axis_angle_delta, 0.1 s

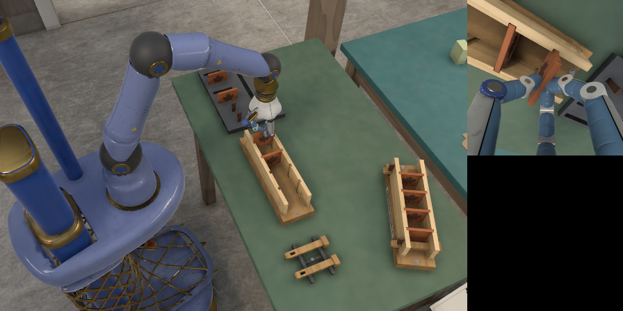R 465 -107 122, 0 -2 -100, 26 97 -2, 3, tips 0 -12 145, 6 6 143, -5 6 143. Base. Camera -102 -747 1153, 34 48 -81, 81 -59 -1

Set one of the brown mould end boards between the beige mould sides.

position: 0.0 0.0 -1.8; gripper: 1.5; thumb: 0.0 2.3 -1.4; index: -2.1 -1.5 -1.8; middle: 2.0 -1.4 -1.7
base: 0.0 0.0 0.0
